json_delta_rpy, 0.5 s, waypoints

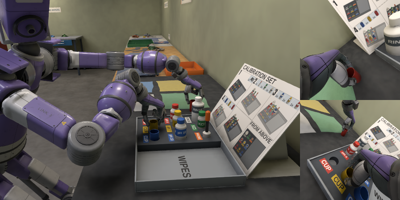R 527 13 65, -1 -2 -100, 93 38 -2, 29, tips 15 24 124, 24 68 125, 6 68 125, -10 43 56. L 745 250 54, 0 0 -100, -100 9 0, 29, tips 17 -24 124, 24 -67 125, 6 -68 125, -10 -43 56. Base. Camera 493 -816 480, 3 93 -36, 100 -4 -3

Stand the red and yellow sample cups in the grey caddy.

{"right": {"position": {"x": 0.1, "y": 0.2, "z": -8.2}, "rotation": {"roll": 0.0, "pitch": -0.1, "yaw": 0.0}, "grip": 0.14, "thumb": {"thumb_x": 0.5, "thumb_y": 13.0, "thumb_z": -3.0}, "index": {"index_x": -0.8, "index_y": -5.7, "index_z": -1.5}, "middle": {"middle_x": -0.2, "middle_y": -6.7, "middle_z": -2.5}, "ring": {"ring_x": 0.0, "ring_y": 0.0, "ring_z": -0.1}}, "left": {"position": {"x": 0.0, "y": 0.0, "z": 0.1}, "grip": 0.15, "thumb": {"thumb_x": 0.0, "thumb_y": -13.0, "thumb_z": -3.0}, "index": {"index_x": -1.0, "index_y": 7.1, "index_z": -1.9}, "middle": {"middle_x": -0.1, "middle_y": 4.6, "middle_z": -1.7}, "ring": {"ring_x": 0.0, "ring_y": -0.1, "ring_z": 0.0}}, "base": {"forward": 0.1, "left": 0.0, "turn_left": 0.0}}
